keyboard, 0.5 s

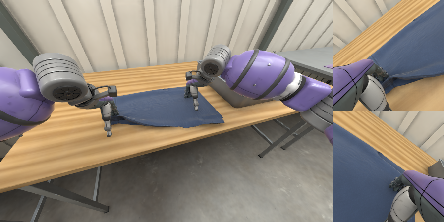R 116 325 413, 3 99 -14, -21 14 97, 96, tips 15 -12 123, 21 106 124, 4 106 125, -13 107 122. L -198 309 272, 3 99 -15, 19 -16 -97, 96, tips 15 12 123, 21 -105 124, 4 -105 125, -13 -107 122. Base. Head -9 43. Camera 1151, 0 68 73, 100 0 0

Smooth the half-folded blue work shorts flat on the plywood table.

R> x1 middle -1 0 0 L> d6 s24
